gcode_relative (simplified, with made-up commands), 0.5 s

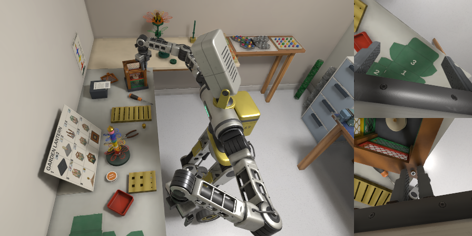R 355 -646 988, 0 0 -100, -78 -63 0, 16. L 335 396 1140, 0 0 -100, -33 94 0, 110. Base. Camera 432 640 1925, -17 -63 -76, -98 20 5

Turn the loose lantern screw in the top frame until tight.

T1 G91 G1 X0.0 Y0.0 Z0.0 A0.0 B0.0 C-59.1 S4.9
